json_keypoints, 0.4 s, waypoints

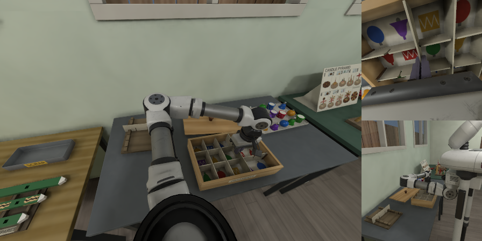R 589 -246 64, 2 1 -100, -28 96 0, 2. Base. Camera 251 6 582, 71 5 -70, 8 -100 0
{"arm": {"points": [586.2, -246.5, 183.7, 591.5, -256.2, 63.7, 585.5, -235.1, 63.7]}, "base": [0.0, 0.0, 0.000]}

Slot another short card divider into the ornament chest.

{"arm": {"points": [586.3, -246.7, 169.3, 591.2, -255.5, 49.3, 585.7, -236.2, 49.4]}, "base": [-0.2, -0.2, 0.000]}
